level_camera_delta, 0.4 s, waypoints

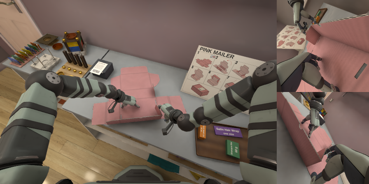R 132 647 314, -6 98 17, -38 -18 91, 42, tips 13 2 98, 12 78 104, 5 37 62, -9 34 55. L -48 701 388, -2 99 12, -100 -2 -4, 61, tips 13 11 102, 13 -90 103, 5 -36 62, -8 -34 55. Base. Head 0 54. Camera 711, 0 81 58, 100 0 0

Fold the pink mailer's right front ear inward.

R482503500499502501489t500509493i501494490m500500500r500500500 L497520491497503501485t496493501i510501500m500500500r500500500 B500500500
